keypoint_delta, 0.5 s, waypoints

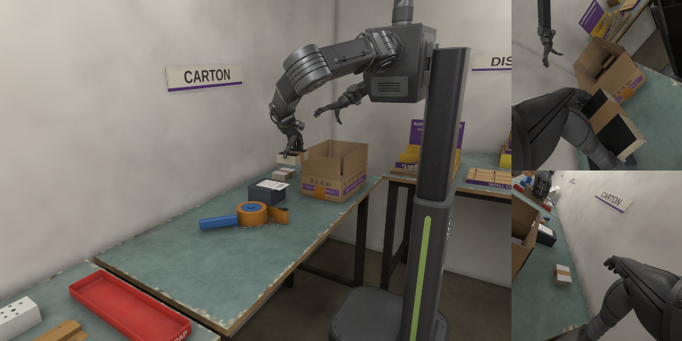R 357 282 1666, -32 94 -8, -92 -33 -22, 81, tips 13 -31 89, 18 110 90, 4 111 91, -11 111 88, -26 105 70. L 123 312 1170, -14 99 6, -58 -3 -82, 81, tips 13 16 101, 18 -95 101, 3 -94 102, -11 -93 101, -24 -88 85. Base. Camera 531, -1 30 95, 100 4 0

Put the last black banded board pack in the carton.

R500500500500500501500500501t500500500i500500500m500500500l500501500 L577466587501500501503500500t497483503i500510504m500507501r500507502l500500500
